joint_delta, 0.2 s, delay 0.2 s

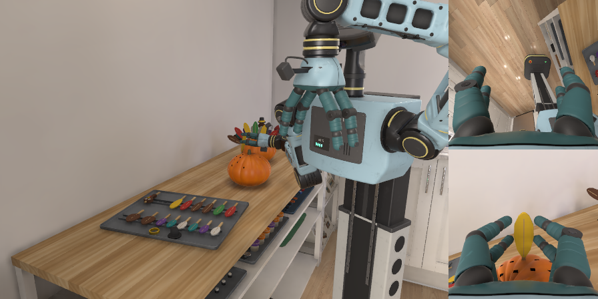R joints -19 -5 119 102 97 -56 42, -55 -699 208, 50 -87 -2, -81 -45 -37, 33, tips 19 -25 131, 19 25 131, -19 25 131, -19 -25 131. L joints 150 39 -127 85 -48 102 -55, 449 239 457, 0 0 -100, 0 -100 0, 112, tips 19 66 131, 19 -66 131, -19 -66 131, -19 66 131. Torso joints 760. Base. Camera 907 668 587, -51 -82 -25, -85 53 -1

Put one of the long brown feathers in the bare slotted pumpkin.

R448438506589507421509500t500501500i500499500m500500500r500499500 L500500500500500500500500 B500500500
